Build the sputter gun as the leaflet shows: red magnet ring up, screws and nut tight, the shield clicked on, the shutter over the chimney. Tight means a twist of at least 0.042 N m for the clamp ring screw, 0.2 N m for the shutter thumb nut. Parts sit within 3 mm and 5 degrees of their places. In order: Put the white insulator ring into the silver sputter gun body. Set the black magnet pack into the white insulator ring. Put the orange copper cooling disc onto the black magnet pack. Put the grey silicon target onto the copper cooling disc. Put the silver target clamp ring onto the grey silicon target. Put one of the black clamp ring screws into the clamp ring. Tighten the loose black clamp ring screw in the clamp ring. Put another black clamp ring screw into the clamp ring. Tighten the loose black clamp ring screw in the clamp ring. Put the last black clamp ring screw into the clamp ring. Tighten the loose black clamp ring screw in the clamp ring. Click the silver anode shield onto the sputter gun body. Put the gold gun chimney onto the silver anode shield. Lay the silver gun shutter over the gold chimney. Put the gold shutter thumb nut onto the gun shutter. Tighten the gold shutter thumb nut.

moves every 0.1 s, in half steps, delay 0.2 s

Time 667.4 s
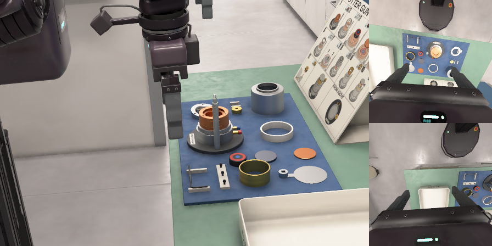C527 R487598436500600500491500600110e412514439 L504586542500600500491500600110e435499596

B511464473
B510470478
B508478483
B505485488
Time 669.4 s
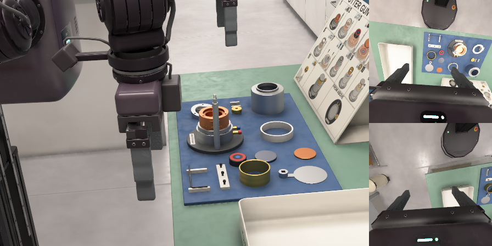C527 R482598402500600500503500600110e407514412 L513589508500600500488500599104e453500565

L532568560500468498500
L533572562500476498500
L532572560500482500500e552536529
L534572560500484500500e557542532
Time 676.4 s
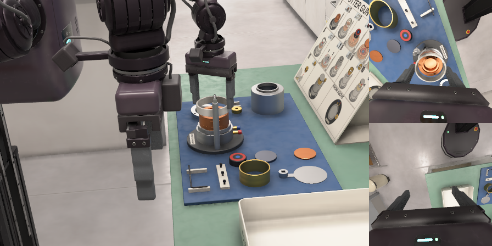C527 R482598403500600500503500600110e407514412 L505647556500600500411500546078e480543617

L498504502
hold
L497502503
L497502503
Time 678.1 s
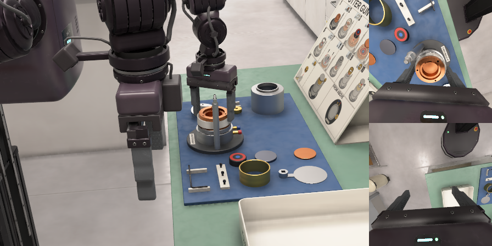C527 R482598403500600500503500600110e407514412 L505655557500600500411500546078e482547616

hold
hold
L497500503500500500510
L497500503500500500509
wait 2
L498500500
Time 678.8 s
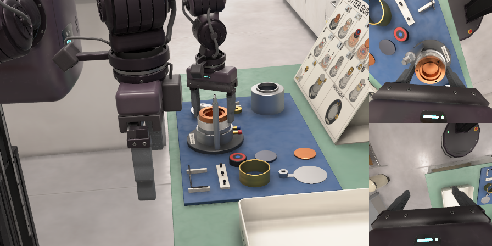C527 R482598403500600500503500600110e407514412 L505656557500600499411501546078e482548617

hold
hold
L498498502
L498492502
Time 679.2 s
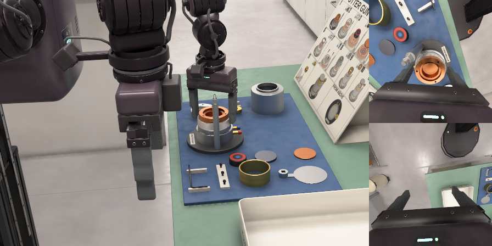C527 R482598403500600500503500600110e407514412 L505656557500600500411500546087e482548616

L498482502
L498472500
L498466500500498498500
L495468489500490500500
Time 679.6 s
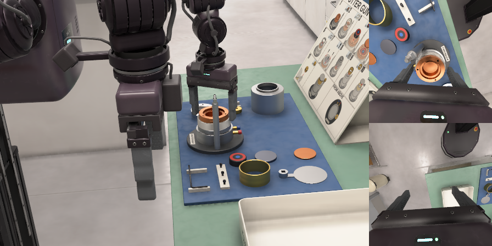C527 R482598403500600500503500600110e407514412 L505654557500600500411500546087e482547617

L492476467500480500500
L495486444500468500500e525494455
L499496424500454502500e535502437
L512500419500448500500
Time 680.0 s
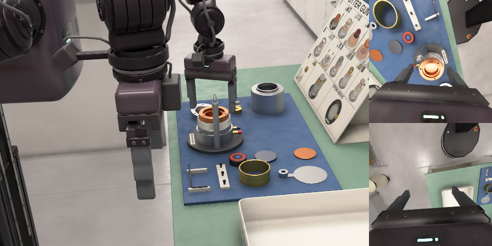C527 R482598403500600500503500600110e407514412 L504648551501600499407501536087e482544615

L533502429500448500500
L545510447500454500500
L543526464500464500500
L532542476498476498500
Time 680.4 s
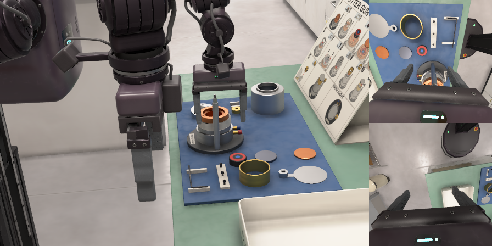C527 R482598402500600500503500600110e407514412 L510648534500600500400500498087e489546600

L520558487498486498500
L509556496500492498500
L502538500
L498520500
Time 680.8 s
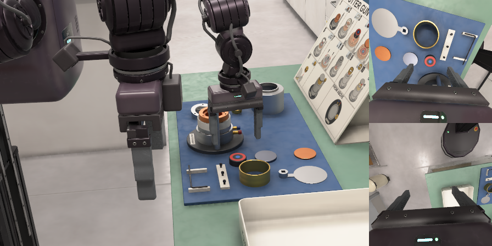C527 R482598403500600500503500600110e407514412 L517659530500600500402500481087e493554592

hold
hold
hold
L498506502500500500464
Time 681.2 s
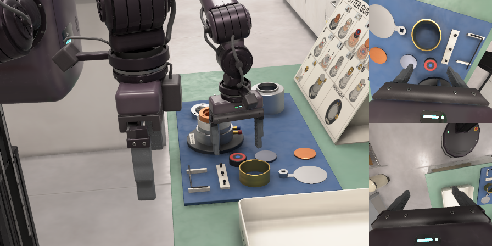C527 R482598403500600500503500600110e407514412 L517663529500600500402500480087e494557590

L498512502
L498518502
L498520502
L498516502
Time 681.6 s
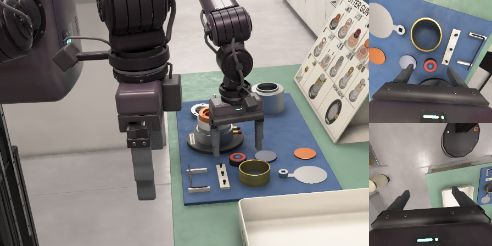C527 R482598403500600500503500600110e407514412 L517665529500600500402500480086e494558590

L498512502
hold
hold
hold
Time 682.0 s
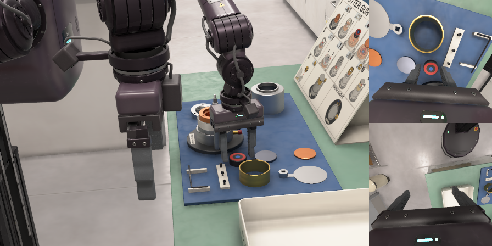C527 R482598403500600500503500600110e407514412 L517668529500600500402500480051e495561589

L498498500500500500460
L498498502500500500460
L498500502500500500460
hold
L496498501500500500460
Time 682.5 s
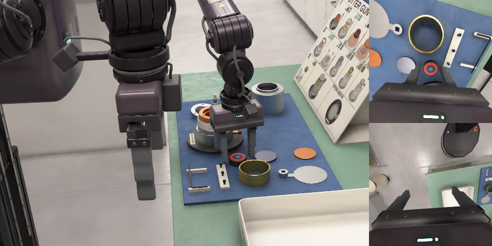C527 R482598403500600500503500600110e407514412 L517668529500600500402500480051e495561589

L497498503500500500490
L498498502500500500490
L498498502500500500490
L498492502
L498482502
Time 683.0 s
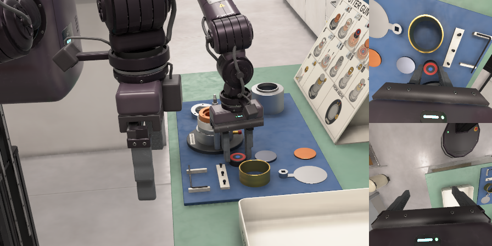C527 R482598403500600500503500600110e407514412 L517669529500600500402500480038e495561589

L498462502
L497438503
L502422510
L509418523e487452523
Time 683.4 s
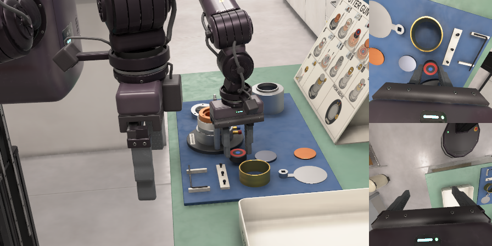C527 R482598403500600500503500600110e407514412 L517664529500600500402500480038e494558590

L517432539e484456530
L527454557e482470539
L524474570e482484545
L513488575e480492550
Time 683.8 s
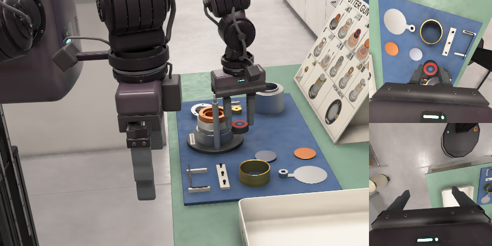C527 R482598402500600500503500600110e407514412 L519648534500600500402500480038e491548596

L486494567e479494552
L455494553
L434496542
L426502533
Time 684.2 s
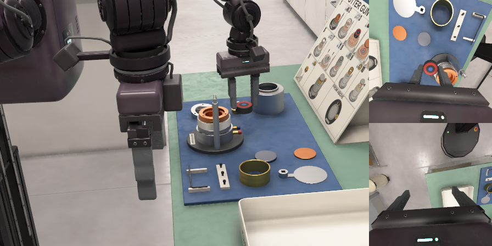C527 R482598403500600500503500600110e407514412 L522644549500600500402500480038e486546608

L439506522
L464512512
L483512506
hold
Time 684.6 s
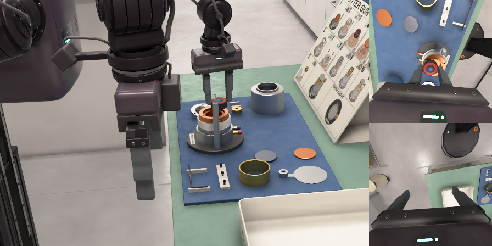C527 R481598403500600500503500600110e407514412 L508645556500600500402500480038e480546618

hold
hold
hold
L497504503
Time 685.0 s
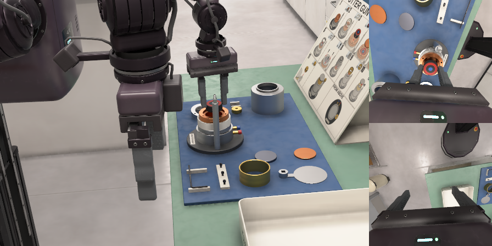C527 R482598403500600500503500600110e407514412 L505647557500600500402500480038e480547619

L497510503
L498512502
L498512502
L497508503
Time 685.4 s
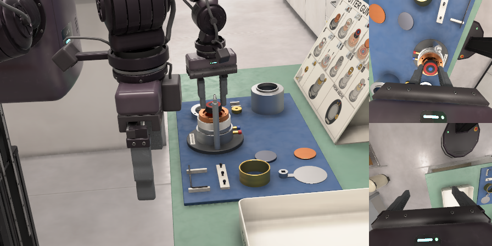C527 R482598403500600500503500600110e407514412 L505648557500600500402500480038e480547619

hold
L496500501
L498502500
L498504502
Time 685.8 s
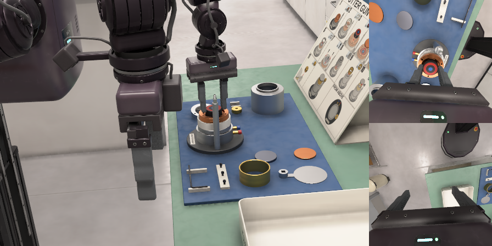C527 R482598403500600500503500600110e407514412 L505650557500600500402500480038e481548619

L498506502
hold
hold
hold
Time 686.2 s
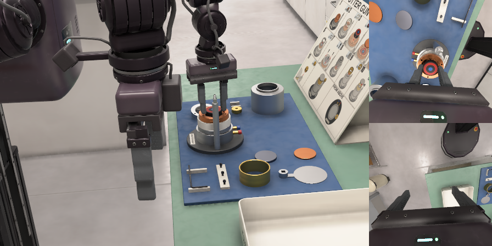C527 R482598403500600500503500600110e407514412 L505651557500600500402500480038e481549619

L498500502500500500523
hold
hold
hold
hold
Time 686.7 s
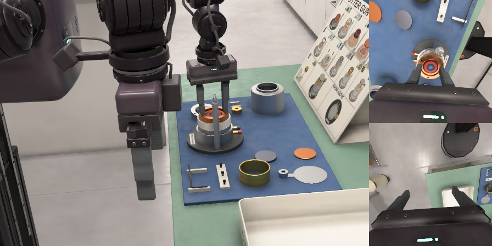C527 R482598403500600500503500600110e407514412 L505651557500600501402500480052e481549618

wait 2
L496498501
L496490501
L498480502
L511472502
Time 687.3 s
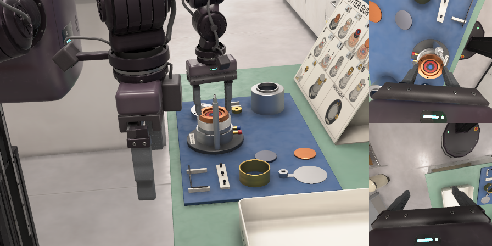C527 R482598403500600500503500600110e407514412 L505651557500600501402500480061e481549618

L531470499
L556478493e511486475
L582496490e523494458
L597510484e531506448
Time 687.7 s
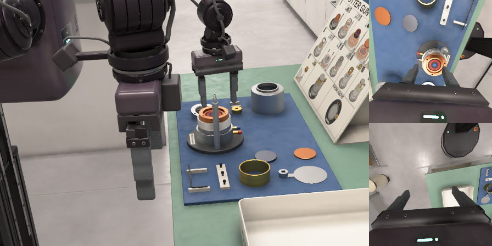C527 R482598403500600500503500600110e407514412 L510645556500600500402500480061e481547618

L599516477498502498500e536514434
L595518466
L590518455
L582520447
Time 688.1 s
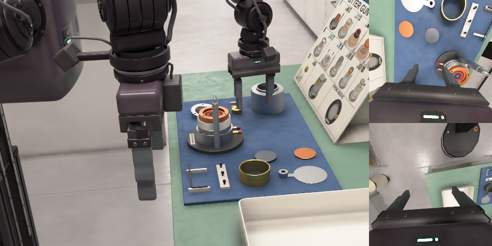C527 R482598403500600500503500600110e407514412 L532648552500600500402500481061e487547607

L573524441
L561534445500502500500
L546544459
L527546475
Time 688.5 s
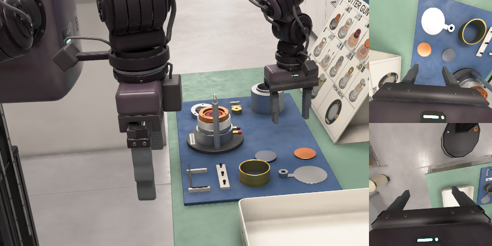C527 R482598402500600500503500600110e407514412 L550653540499600500402499481061e494554586

L512538489
L502522500
L497508503
L495502503500500498500
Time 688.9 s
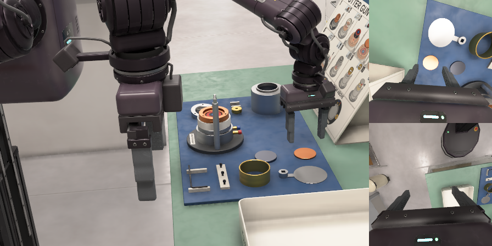C527 R482598402500600500503500600110e407514412 L556662534499600500402499482061e496563571

hold
hold
L498508502
L497518503
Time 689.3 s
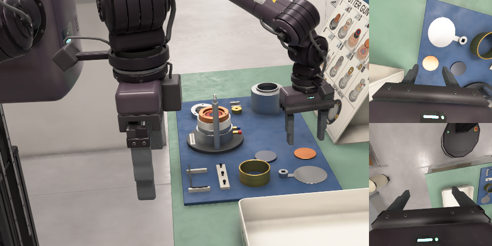C527 R482598403500600500503500600110e407514412 L556663534500600499402500482061e496564571

L494528501
L497530503502500500500e496536480
L497526503
L496516501
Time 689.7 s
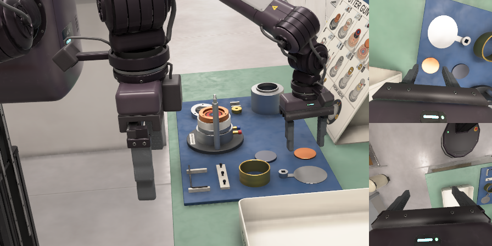C527 R482598403500600500503500600110e407514412 L556668534500600500402500482061e496567570

L498506502
hold
hold
hold
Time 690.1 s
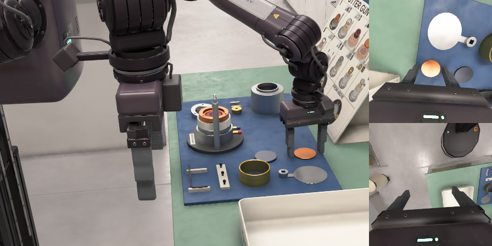C527 R482598403500600500503500600110e407515412 L556671534500600500402500482061e495571568

hold
hold
L495498503
hold
L495498503
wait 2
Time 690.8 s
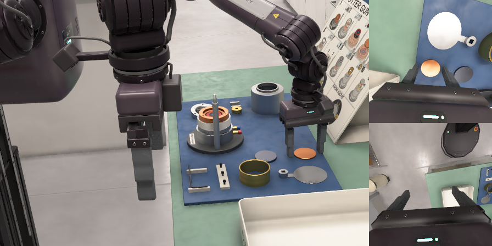C527 R482598403500600500503500600110e407515412 L556671534500600500402500482061e495571568

L497498503500500498460
L497498503500500498460
L497498503500500500460
hold
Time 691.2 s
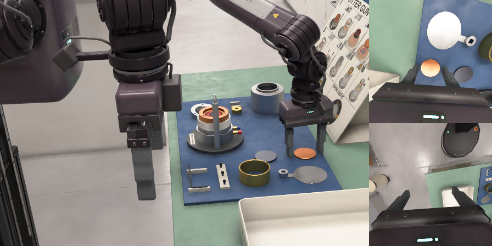C527 R482598403500600500503500600110e407515412 L556671534500600500402501482061e495570569

hold
L496500501498500500460
L497500503498500500490
L497500503500500500490
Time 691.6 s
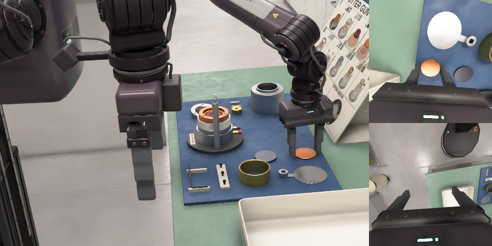C527 R482598403500600500503500600110e407515412 L556671534500600501402500482049e495571569

L497500503500500500490
hold
L497496503
L495486503
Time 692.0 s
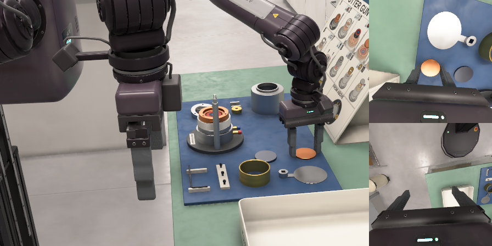C527 R482598402500600500503500600110e407515412 L556671534500600500402500482049e495571569

L491472506
L476454522
L457442538
L441442554
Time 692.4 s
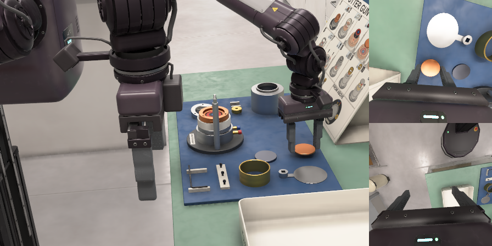C527 R482598402500600500503500600110e407515412 L555667535500600500402500482049e496568571

L426450564
L419454559
L413456552
L409456541
